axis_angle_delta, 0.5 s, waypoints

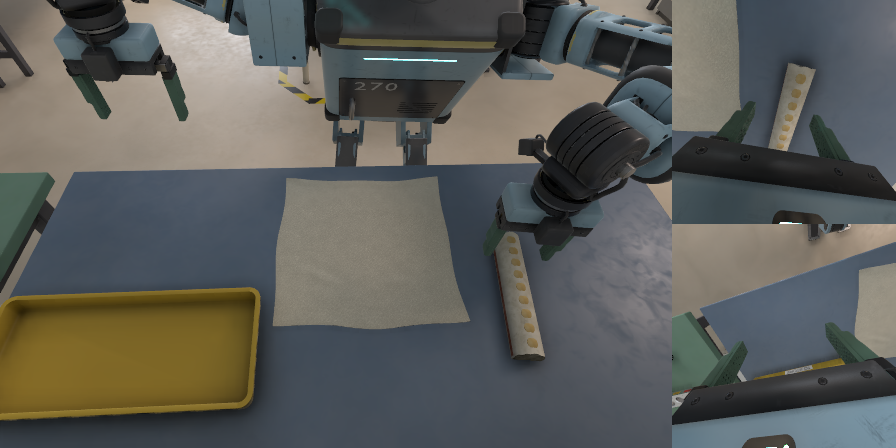R 371 -426 193, 0 0 -100, 0 100 0, 110. L 523 152 71, 0 0 -100, 6 100 0, 76. Base. Camera 840 -121 557, -59 -1 -81, -3 100 1

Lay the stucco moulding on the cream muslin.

right position: 0.0 0.0 0.0; rotation: -0.50 0.86 -0.11 0.1
left position: 0.5 1.2 -1.2; rotation: -0.29 -0.67 -0.68 0.1
base: 0.0 0.0 0.0
